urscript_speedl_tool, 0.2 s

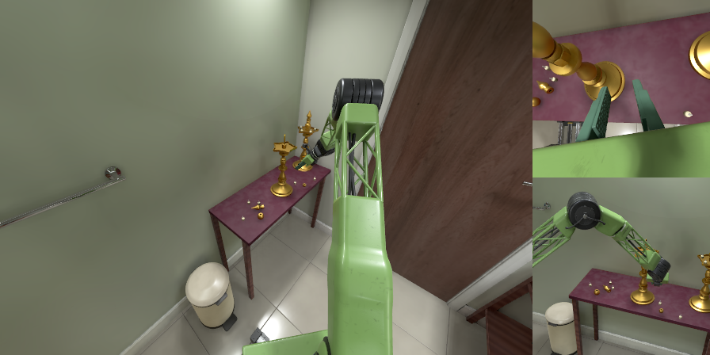R 201 642 1016, -55 77 32, 52 2 86, 37. Base. Head -9 35. Camera 1504, 0 58 81, 100 0 0

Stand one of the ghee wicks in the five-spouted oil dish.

speedl(in_tool([-0.100, 0.063, 0.208, -0.09, -0.10, 0.02]), a=5)
rq_move(165)
set_base([0.000, 0.000, 0.00])
set_head([0.00, 0.00])
